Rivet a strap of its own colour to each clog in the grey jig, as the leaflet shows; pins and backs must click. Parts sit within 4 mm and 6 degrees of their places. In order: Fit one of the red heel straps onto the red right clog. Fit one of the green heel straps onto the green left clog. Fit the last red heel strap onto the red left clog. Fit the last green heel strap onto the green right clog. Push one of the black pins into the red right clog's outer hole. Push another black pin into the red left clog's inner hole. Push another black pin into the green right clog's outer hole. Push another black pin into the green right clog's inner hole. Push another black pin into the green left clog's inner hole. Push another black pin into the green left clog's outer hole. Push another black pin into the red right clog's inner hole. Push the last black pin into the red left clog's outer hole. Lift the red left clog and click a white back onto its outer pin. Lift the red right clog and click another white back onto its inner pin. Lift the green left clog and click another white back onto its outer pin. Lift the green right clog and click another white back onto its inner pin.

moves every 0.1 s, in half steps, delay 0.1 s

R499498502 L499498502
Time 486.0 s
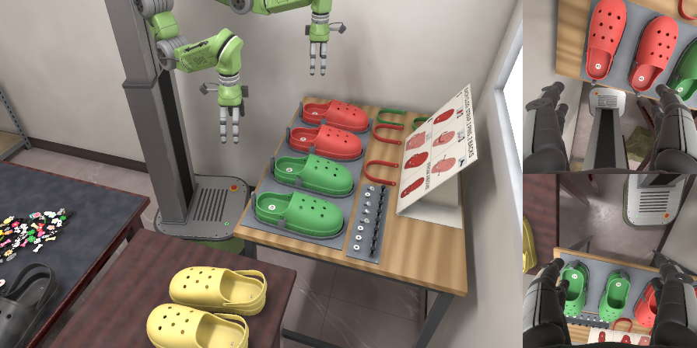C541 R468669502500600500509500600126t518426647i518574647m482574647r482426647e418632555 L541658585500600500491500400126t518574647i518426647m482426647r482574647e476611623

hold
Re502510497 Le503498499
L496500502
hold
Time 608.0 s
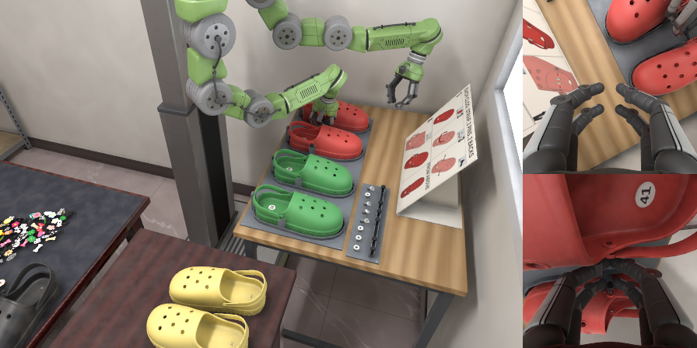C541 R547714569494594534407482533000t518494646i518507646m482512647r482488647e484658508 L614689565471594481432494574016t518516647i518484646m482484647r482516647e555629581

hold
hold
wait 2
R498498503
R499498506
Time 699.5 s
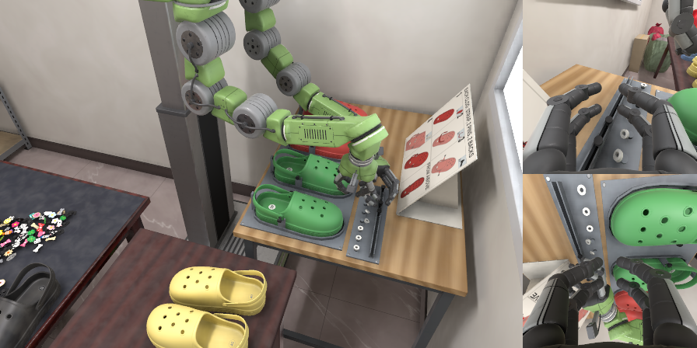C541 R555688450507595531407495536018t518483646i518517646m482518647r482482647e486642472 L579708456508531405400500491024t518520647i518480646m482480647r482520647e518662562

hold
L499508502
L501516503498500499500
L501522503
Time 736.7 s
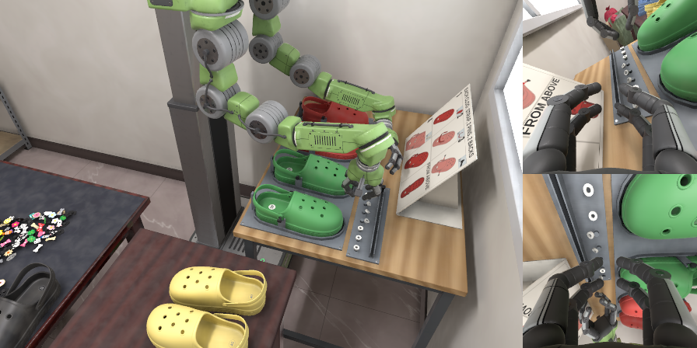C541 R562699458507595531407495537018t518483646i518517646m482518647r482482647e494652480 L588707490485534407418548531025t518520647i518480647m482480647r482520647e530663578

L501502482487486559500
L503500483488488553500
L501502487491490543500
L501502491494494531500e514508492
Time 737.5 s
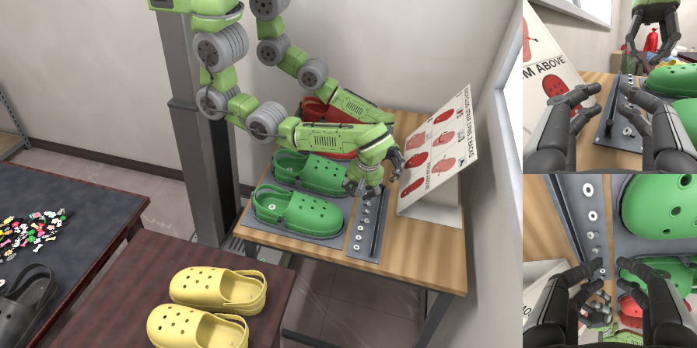C541 R562699458507595531407495537018t518483646i518517646m482518647r482482647e494652480 L589708484484514402401500516025t518520647i518480647m482480647r482520647e536664574

L497500501
hold
hold
L499498502
hold
hold
L499498502
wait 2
L498506503
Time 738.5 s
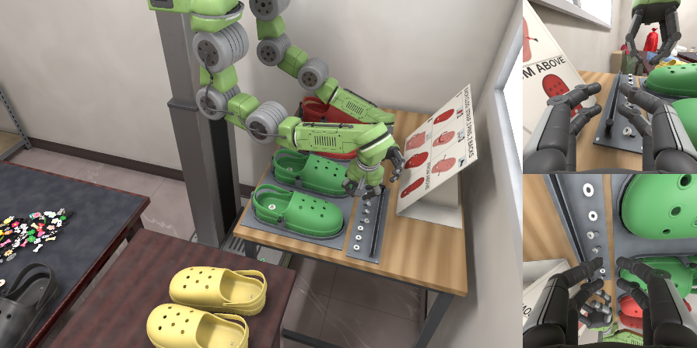C541 R562699458507595531407495537018t518483646i518517646m482518647r482482647e494652480 L589708484484514402401500516025t518520647i518480647m482480647r482520647e537663574

L498516503
L500522504
L501524503498500499500
L499520502
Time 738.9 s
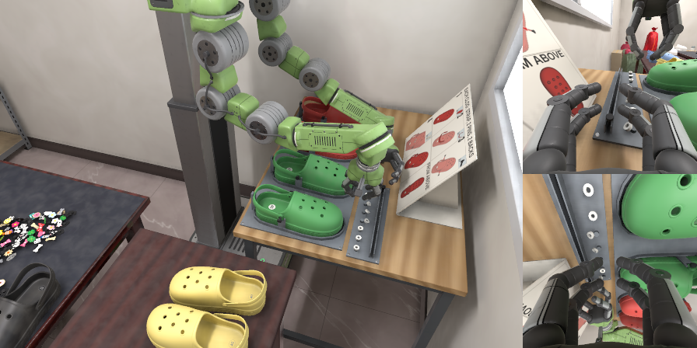C541 R562699458507595531407495537018t518483646i518517646m482518647r482482647e494652480 L589712485484514402401500516025t518520647i518480647m482480647r482520647e538664574

L497516501
L496512502
L498508503
hold
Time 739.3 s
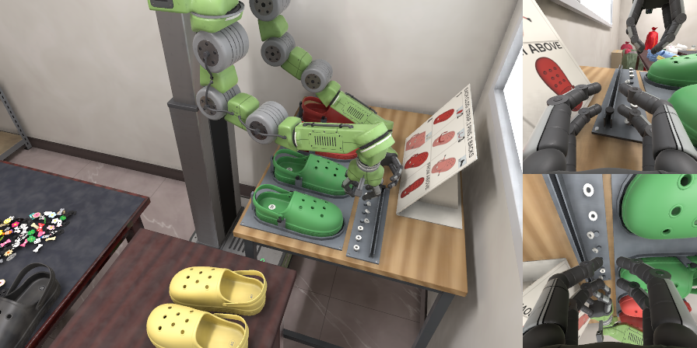C541 R562699458507595531407495537018t518483646i518517646m482518647r482482647e494652480 L589715485484513402401500516025t518520647i518480647m482480647r482520647e540665573

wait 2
L497498501t500494500i500506500m500505500r500495500
hold
Lt500494500m500505500r500495500
Lt500494500i500506500m500505500r500495500
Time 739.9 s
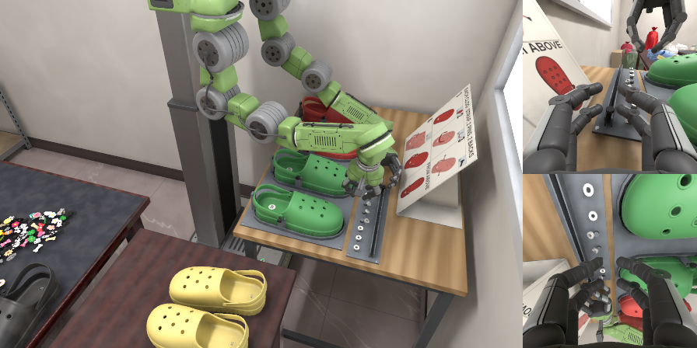C541 R562699458507595531407495537018t518483646i518517646m482518647r482482647e494652480 L589715485484514402401500516017t518516647i518483647m482483647r482517647e540665573

Lt500494500i500506500m500505500r500495500
Lt500494500i500506500m500505500r500495500
Lt500494500i500506500m500506500r500499500
Lt500495499i500506499m500500499
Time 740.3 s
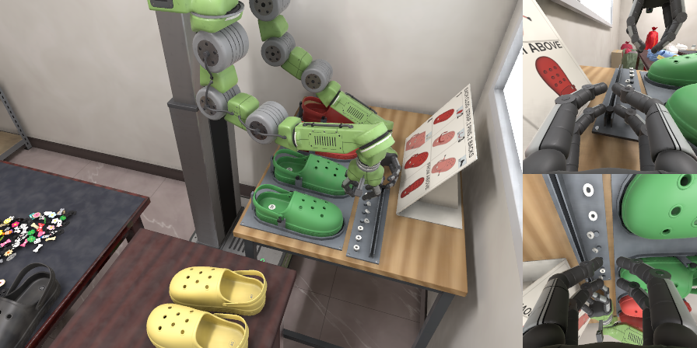C541 R562699458507595531407495537018t518483646i518517646m482518647r482482647e494652480 L589715485484514402401500516004t518509647i518489647m482487647r482514647e540665573

Lt500498499i500504498m500505498r500494498
Lt500496497i500508496m500509496r500488496
Li500506497m500509497r500490497
Lt500498499i500503498m500506498r500493497
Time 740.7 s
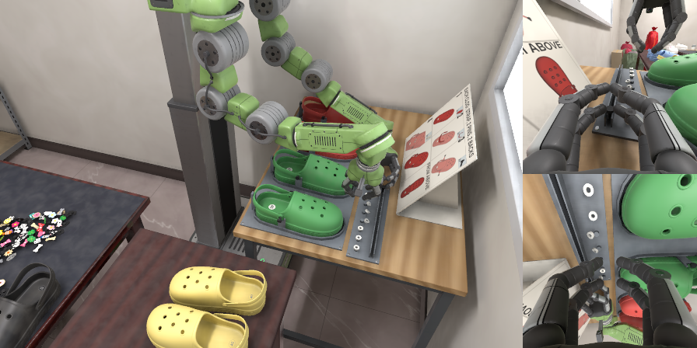C541 R562699458507595531407495537018t518483646i518517646m482518647r482482647e494652480 L589715485484514402401500516000t518506646i518493646m482488647r482513647e540665573

Lt500498499
R499496502
R507486504498502496500
R517472507496506495500
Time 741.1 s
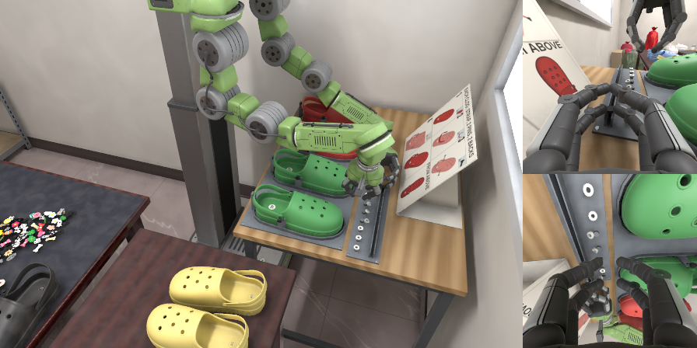C541 R562699458507595531407495537018t518483646i518517646m482518647r482482647e494652480 L589715485484514402401500516000t518506646i518493646m482488647r482513647e540665573

R517468510496506495500
R516472509496506495500
R512478507497506494500
R510482506498504496500
